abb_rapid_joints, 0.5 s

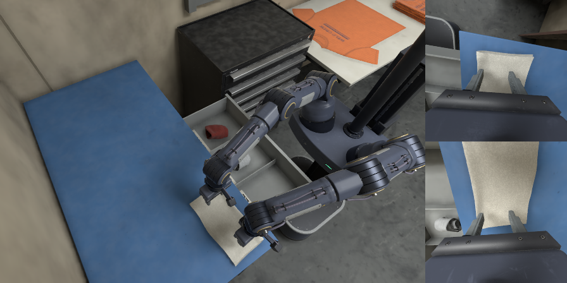R joints -14 74 -12 30 -8 79 98, 678 -89 912, 0 0 -100, 100 8 0, 56. L joints -12 70 -2 40 -19 75 -68, 664 94 910, 0 0 -100, 100 8 0, 56. Torso joints 530. Base. Camera 905 190 1836, -33 -45 -83, -83 56 2
T_ROB_R: MoveAbsJ [-14.5,74.4,-11.9,30.4,-8.4,79.3,97.9], vmax, fine, tool0;
T_ROB_R: g_MoveTo 55.5;
T_ROB_L: MoveAbsJ [-11.9,69.6,-1.8,39.7,-18.9,75.2,-68.5], vmax, fine, tool0;
T_ROB_L: g_MoveTo 56.1;
Set_torso [529.7];
Set_base [0.0,0.0,0.0];

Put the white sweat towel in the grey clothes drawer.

T_ROB_R: MoveAbsJ [-13.6,76.4,-12.1,33.2,-8.3,74.5,98.6], vmax, fine, tool0;
T_ROB_R: g_MoveTo 45.5;
T_ROB_L: MoveAbsJ [-10.9,72.3,-1.9,41.3,-19.2,71.1,-68.5], vmax, fine, tool0;
T_ROB_L: g_MoveTo 46.1;
